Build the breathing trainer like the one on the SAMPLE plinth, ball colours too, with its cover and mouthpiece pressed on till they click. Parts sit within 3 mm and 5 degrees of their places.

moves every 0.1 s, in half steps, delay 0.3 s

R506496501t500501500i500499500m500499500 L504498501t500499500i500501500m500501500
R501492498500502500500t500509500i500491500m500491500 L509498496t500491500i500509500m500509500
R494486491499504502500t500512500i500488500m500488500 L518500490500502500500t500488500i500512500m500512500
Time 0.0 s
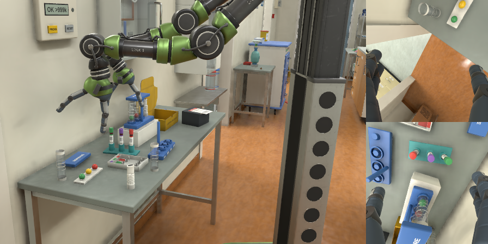C517 R438595634500600500400500494126t500425646i512574647m488574647e501510645 L420584537452588497588548505126t500575645i512426647m488426647e518522543

R483478481497512507500t500511500i500489500m500489500 L538502477500510500500t500489500i500511500m500511500
R473472473496522511500t500510499i500490499m500490499 L557504464500520500500t500489500i500511500m500511500
R470468470493530514500t500511500i500489500m500489500 L573504454498532499500t500489500i500511500m500511500
R470468470490538517500t500511500i500489500m500489500 L582502446496540499500t500489500i500511500m500511500
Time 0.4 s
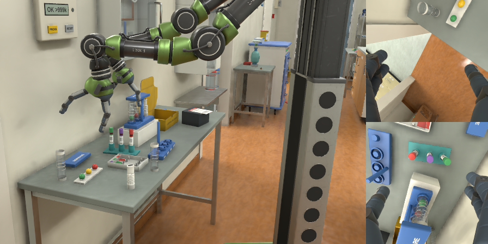C517 R437595633500600500400500496112t500435646i512564647m488564647e501509645 L421585536452588498588548505113t500566646i512436647m488436647e519523542

R473470471488542519500t500512500i500488500m500488500 L584502445493544497500t500489500i500511500m500511500
R473470473486544520500t500511500i500489500m500489500 L584500445493546496500t500489500i500511500m500511500
R477466481484542520500t500511500i500489500m500489500 L584498447491546496500t500489500i500511500m500511500
R486464491484542518500t500511500i500488500m500488500 L582496448488548495500t500489500i500512500m500512500
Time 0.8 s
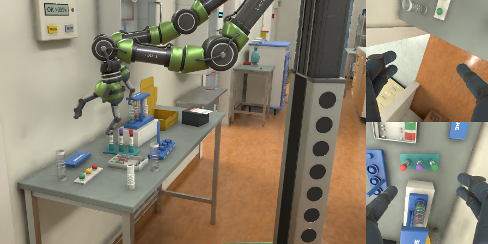C517 R431590628492600497401492513087t500447646i512552647m488552647e501509645 L432585528453588505587547488088t500553646i512448647m488448647e528530540

R501464506484542518500t500512500i500488500m500488500 L582492448486546495500t500489500i500511500m500511500
R517468521484544518500t500512500i500488500m500488500 L582488448486546493500t500487498i500510499m500510499
R530474532482544519500t500506499i500495499m500495499 L583484450484546492500t500497500i500503500m500503500
R538478538481544517500t500521494i500483496m500483496 L581482450484546492500t500488497i500510498m500510498
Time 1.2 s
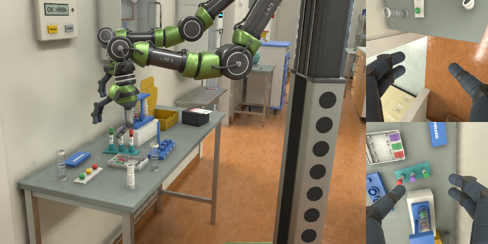C517 R427585625480598492409484537061t500460646i512538647m488538647e507517647 L446585520457589512582544463062t500540646i512461647m488461647e539536537

R540484540481544517500t500508498i500494499m500494499 L579478453483546490500t500502500i500499500m500499500
R543488541481544515500t500521493i500484496m500484496 L577474453483544490500i500499500m500499500
R543490541481544515500t500492503i500505502m500505502 L575472454481544488500
R543492541481544515500 L575472454481544488500t500503501
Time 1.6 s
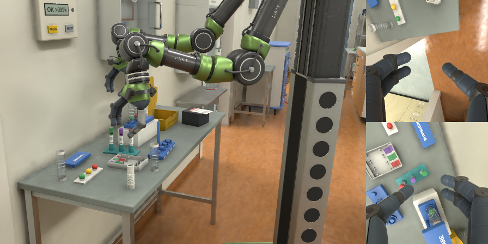C517 R431581629468594490423480560032t500476643i512525645m488525645e520528652 L459583511464592515571537440043t500530644i512470646m488470646e548540537

R543492541480544513500 L575470452480544486500
R543492541482544510500 L575470454482544486500
R543492541482544510500 L577470451482544486500
R543492541482544510500 L575470454484544485500
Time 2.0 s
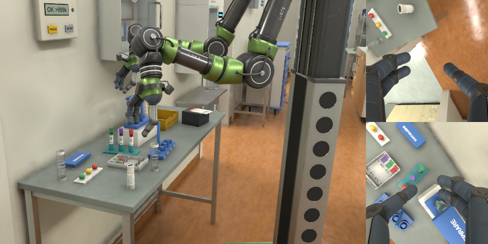C517 R437579636458590489442482579034t500474645i512525646m488525646e535537656 L471579504474596513555526421050t500534645i512467646m488467646e555542537

R543492543481546508500 L575472452484544485500
R541492544481546507500 L575472452485544487500
R541492544481546507500 L577474451485544487500
R541492544482546504500 L577472451487546487500
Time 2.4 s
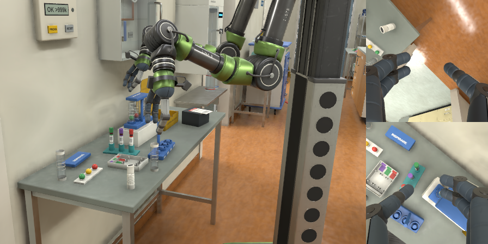C517 R444578643450586492464488593039t500471646i512527647m488527647e548543658 L483574496484598509535514408050t500535646i512467646m488467646e561544538

R541492544482546502500 L577472451489546486500
R541490544484546502500 L578472449489546488500
R539492544484546500500 L580472448491542490500
R540492546485548499500 L582472448492536494500
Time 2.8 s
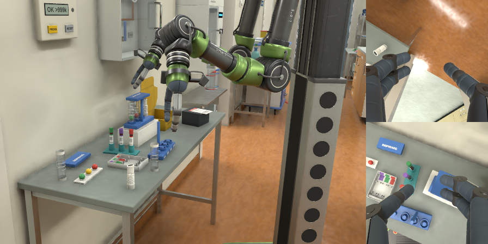C517 R450577650446584496490498599039t500471646i512527647m488527647e561545658 L496570487493600505512505401050t500535646i512467646m488467646e568545539

R537492545485548497500 L573474452495526495500
R537490545486548495500 L559480463
R537490545488548493500 L538486477
R535490545488548493500
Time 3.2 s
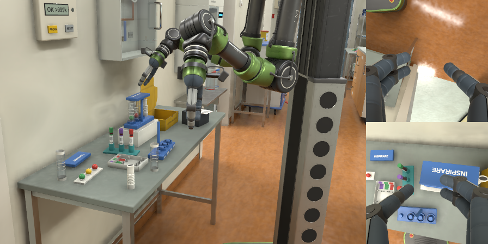C517 R456575657446584503516507598039t500471646i512527647m488527647e571546657 L508565479499600501489501401050t500535646i512467646m488467646e574546541

R535492545489548490500
R535492545489548490500
R535492545491548490500
R535492545491546488500
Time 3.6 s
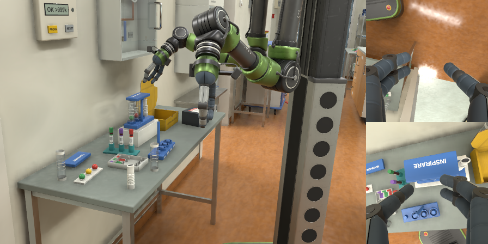C517 R462574665452587510542513590039t500471646i512527647m488527647e578546656 L514563475500600500484500401050t500535646i512467646m488467646e576546542

R533492546493546487500
R533496544492546485500
R531498544494548485500
R530502542494548483500
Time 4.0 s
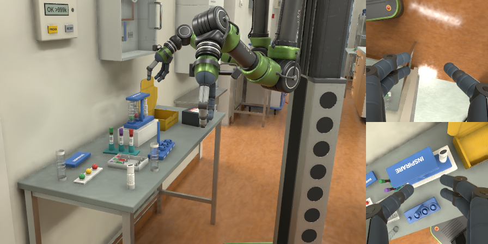C517 R468573672461591517565514575039t500471646i512527647m488527647e582546655 L514563475500600500484500401050t500534646i512467646m488467646e576546542

R530508542496548482500
R530514542496546482500
R530526542496544484500
R528542541498538484500
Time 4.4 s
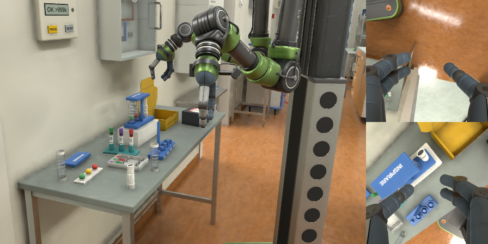C517 R473573679475594522583510554039t500471646i512527647m488527647e582546655 L514563475500600500484500401050t500534646i512467646m488467646e576546542

R524550531499530488500
R517548521
R511536510
R505520505
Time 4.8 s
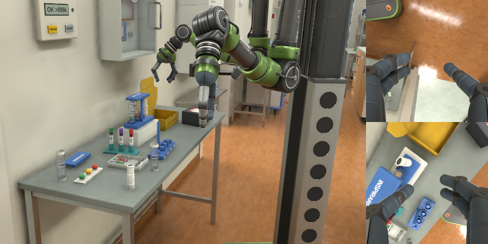C517 R477578686489596524594502533039t500471646i512527647m488527647e581546655 L514563475500600500484500401050t500534646i512467646m488467646e576546542

hold
R502500501500500500500
hold
hold
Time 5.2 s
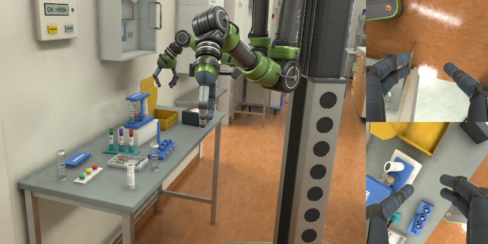C517 R479584688493597525596500528039t500471646i512527647m488527647e581546655 L514563475500600500484500401050t500535646i512467646m488467646e576546542

hold
hold
L504498499
R502498501
L504498501
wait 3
B501501499
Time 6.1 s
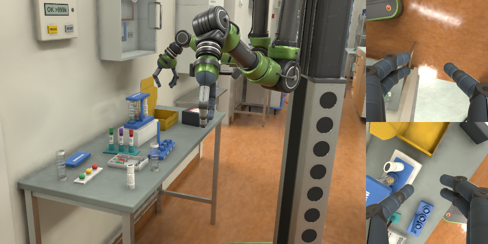C517 R479584688493597525596500528039t500471646i512527647m488527647e581546655 L515563475500600500485500401050t500534646i512467646m488467646e576546542

B505504490
B512509475
B520515458
B527520445
B532523436
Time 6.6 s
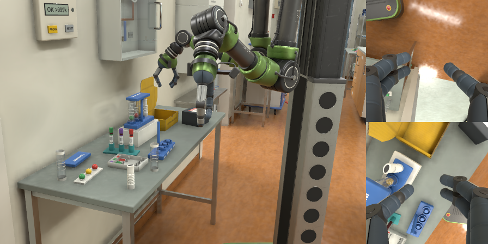C517 R480584689493597525597500526039t500471646i512527647m488527647e581546654 L511563476500600500483500402050t500534646i512467646m488467646e575546541

B534524433
B533523433
B530521438
B525518448
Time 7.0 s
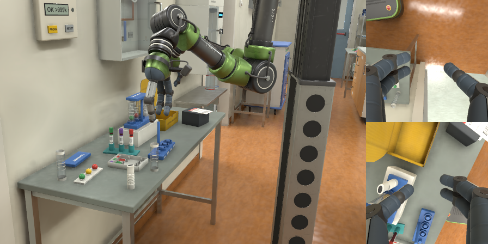C517 R484584699497597526600500509039t500471646i512527647m488527647e579546648 L479563483500600500466500406050t500535646i512467646m488467646e556546538

B518513462
B510508478
hold
hold
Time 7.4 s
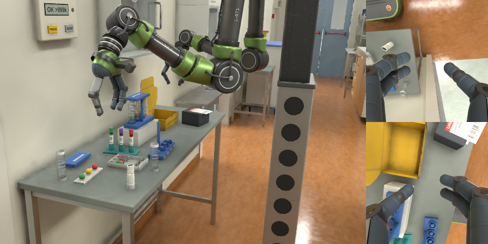C517 R490584708502597526600500492039t500471646i512527647m488527647e575546641 L447564496500600500450500413050t500535646i512467646m488467646e532546537

hold
hold
hold
hold
